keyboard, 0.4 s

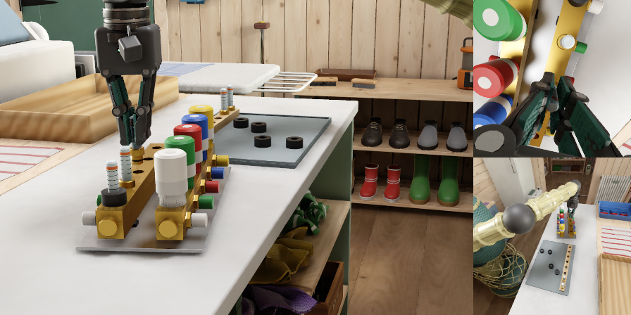R -150 235 943, 1 100 0, -99 1 11, 7. Camera 350, -1 28 96, 100 2 0

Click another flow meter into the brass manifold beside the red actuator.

> f4 x7
